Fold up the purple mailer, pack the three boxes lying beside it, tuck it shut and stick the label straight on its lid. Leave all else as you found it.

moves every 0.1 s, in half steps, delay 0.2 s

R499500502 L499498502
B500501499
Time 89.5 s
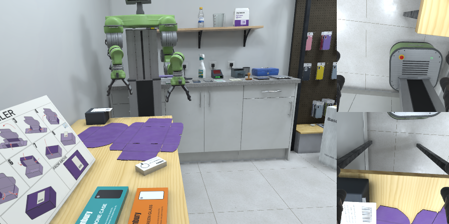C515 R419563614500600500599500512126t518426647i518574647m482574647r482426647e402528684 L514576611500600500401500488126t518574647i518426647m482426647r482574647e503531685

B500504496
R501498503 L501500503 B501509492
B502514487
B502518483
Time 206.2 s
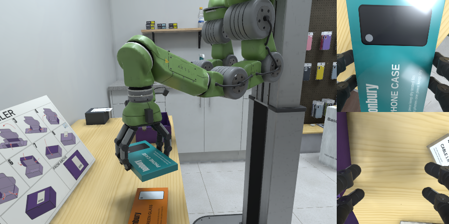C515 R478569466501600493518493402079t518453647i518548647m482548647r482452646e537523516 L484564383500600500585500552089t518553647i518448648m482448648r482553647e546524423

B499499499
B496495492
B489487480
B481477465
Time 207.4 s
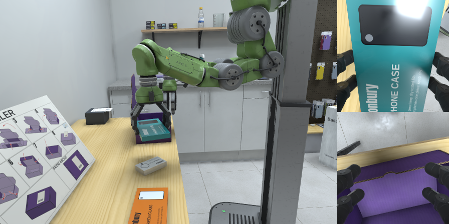C515 R507569530499600493484493401079t518453647i518548647m482548647r482452646e583523560 L485564449500600500598500522089t518553647i518448648m482448648r482553647e558524470

B474470452
B482478466
B489488480
hold
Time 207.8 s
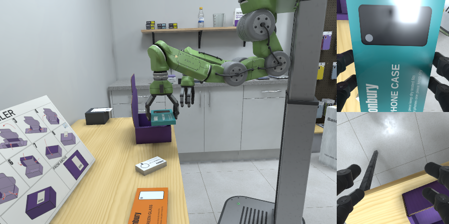C515 R527569554497600493470492405079t518453647i518548647m482548647r482452646e602523570 L494564478500600500600500507089t518553647i518448648m482448648r482553647e566524484

hold
hold
hold
hold
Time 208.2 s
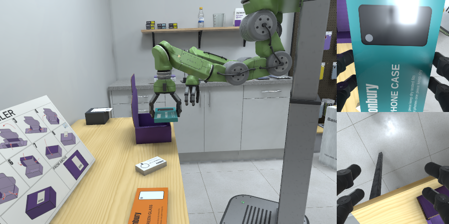C515 R531570558497600493467493406079t518453647i518548647m482548647r482452646e607523573 L495565483500600500600500503089t518553647i518448648m482448648r482553647e568524488

hold
hold
hold
hold
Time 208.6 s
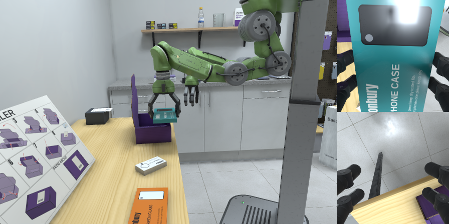C515 R531569559497600493467493406079t518453647i518548647m482548647r482452646e608523573 L495564484500600500600500503089t518553647i518448648m482448648r482553647e569524488

hold
L489506534500498500500
L479510570
L475514584499496502500
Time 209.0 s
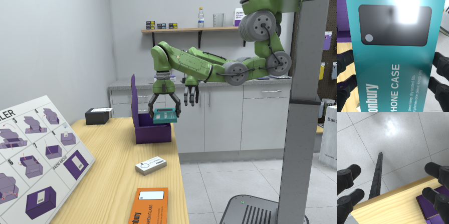C515 R531570558497600493467493406079t518453647i518548647m482548647r482452646e608523573 L495565484500600500600500503089t518553647i518448648m482448648r482553647e569524488

L473514583
L472514582502496501500
L473514580
L474514582502496501500
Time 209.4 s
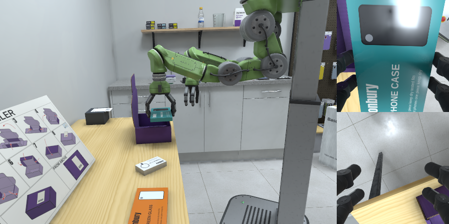C515 R531570559497600493467493406079t518453647i518548647m482548647r482452646e608523573 L488568502500600500600500506089t518553647i518448648m482448648r482553647e561524493

L476518575
L483536547
L492554516
L494564498
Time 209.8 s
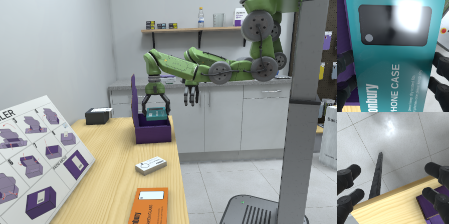C515 R531570558497600493467493406079t518453647i518548647m482548647r482452646e608523573 L482573518501600500600499508089t518553647i518448648m482448648r482553647e555525499

L491564496
L489564498
L488560499
L491546499
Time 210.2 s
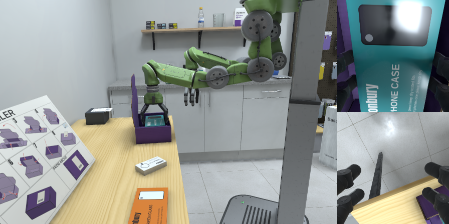C515 R531569558497600493467493406079t518453647i518548647m482548647r482452646e608523573 L480587519501600500600499508089t518553647i518448648m482448648r482553647e554531499

L496526499
L500512500
L503506499t500495500i500508500m500507500r500492500
L503504499t500498500i500503500m500502500r500497500
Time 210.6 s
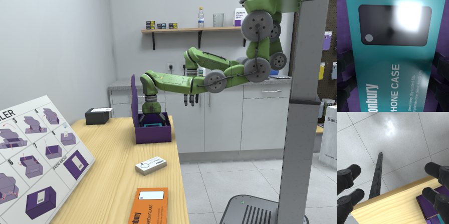C515 R531570559497600493467493406079t518453647i518548647m482548647r482452646e608523573 L478596519500600500600500508089t518553647i518448648m482448648r482553647e553533499

Lt500501500i500499500m500499500r500501500
Lt500501500i500499500m500499500r500501500
Lt500502500i500498500m500498500r500502500
Lt500502500i500497500m500497500r500502500
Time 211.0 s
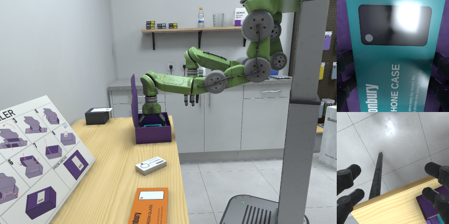C515 R531569559497600493467493406079t518453647i518548647m482548647r482452646e608523573 L478596519500600500600500508092t518555647i518446647m482447647r482554647e553534499

Lt500503500m500496500r500503500
Lt500502500i500497501m500496501r500503501
hold
Li500498500
Lr500502500
hold
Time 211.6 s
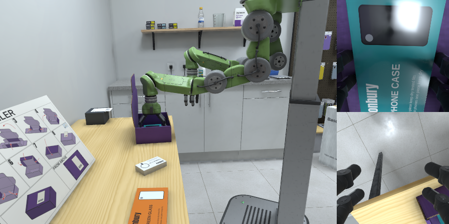C515 R531570559497600493467493406079t518453647i518548647m482548647r482452646e608523573 L477596519500600500600500508099t518558647i518443648m482442648r482557648e552534499

L506498499i500501500
L506470499i500502500
L504436501m500501500r500500499
L506424502t500501500i500500499m500501499
L511432502i500499499
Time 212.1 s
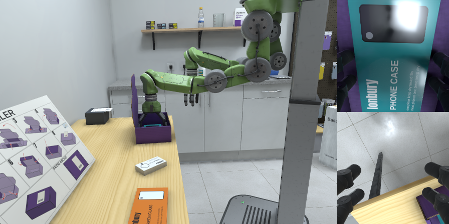C515 R531570559497600493467493406079t518453647i518548647m482548647r482452646e608523573 L478589519500600500600500508098t518558647i518444648m482442648r482558647e553531499

L512438501i500498499m500499499
L515440503t500503500i500495500m500496499r500504500
L534452513498510499500t500505500i500494500m500494500r500505500
L554464527498522499500m500495500
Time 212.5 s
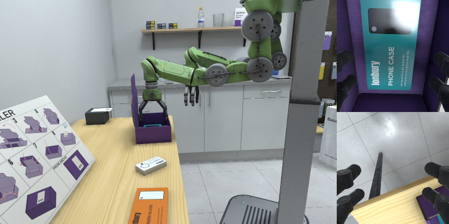C515 R531569558497600493467493406079t518453647i518548647m482548647r482452646e608523573 L480576519500600501600500508101t518559647i518442647m482442647r482559647e554525499

L565470532500528500500
L567472533500528500500
L567474533499528497500r500501500
L563476532499526497500
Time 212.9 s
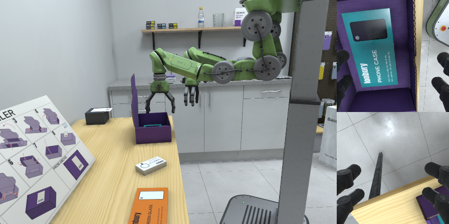C515 R531569559497600493467493406079t518453647i518548647m482548647r482452646e608523573 L492569525499600500599501490110t518564647i518437647m482437647r482563647e564523499

L539484521501516498500
L514494507501506498500
hold
hold
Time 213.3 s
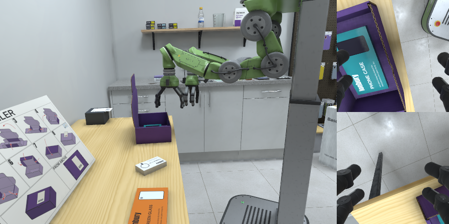C515 R531569559497600493467493406079t518453647i518548647m482548647r482452646e608523573 L501565529499600500597501478110t518564647i518437647m482437647r482563647e569523499

hold
B500500501
B501504508
B503512521
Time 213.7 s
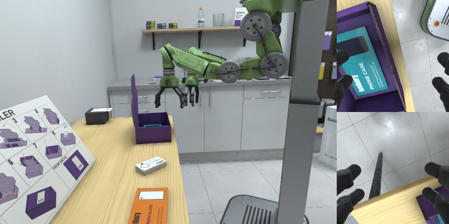C515 R531570558497600493467493406079t518453647i518548647m482548647r482452646e608523573 L501565529500600500597500478110t518564647i518437647m482437647r482563647e569523499

B504521535
B505529549
B506536560
B507540567
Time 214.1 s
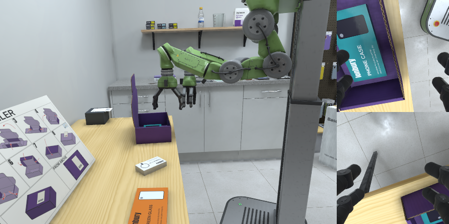C515 R523569543498600493476492403079t518453647i518548647m482548647r482452646e598523564 L496565511500600500599500487110t518564647i518437647m482437647r482563647e566523486

B507542572
B507543573
B507541571
B506538565
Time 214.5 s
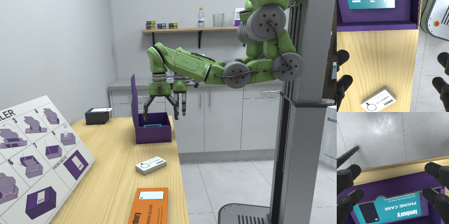C515 R511570504500600493497493400079t518453647i518548647m482548647r482452646e580523541 L491565467500600500600500508110t518564647i518437647m482437647r482563647e565523459

B505533556
B505527546
B504518532
B502509517
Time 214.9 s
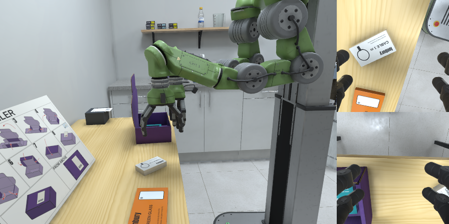C515 R508570471501600493514493401079t518453647i518548647m482548647r482452646e569523520 L494566431500600501597500525110t518564647i518437647m482437647r482563647e569523436

hold
hold
hold
hold
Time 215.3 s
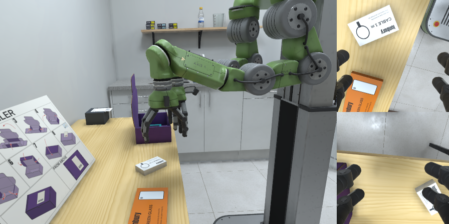C515 R508569467501600493517493402079t518453647i518548647m482548647r482452646e568523517 L496565426500600500596500528110t518564647i518437647m482437647r482563647e570523433

hold
hold
hold
hold
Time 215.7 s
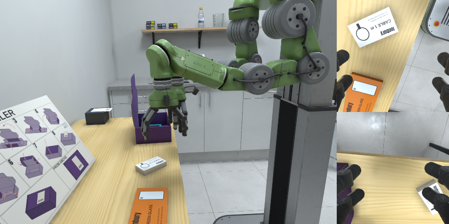C515 R507570466501600493517493402079t518453647i518548647m482548647r482452646e567523516 L496565426500600500596500528110t518564647i518437647m482437647r482563647e570523433

hold
L483492467500516500500
L464488428500530500500
L460502406500532500500
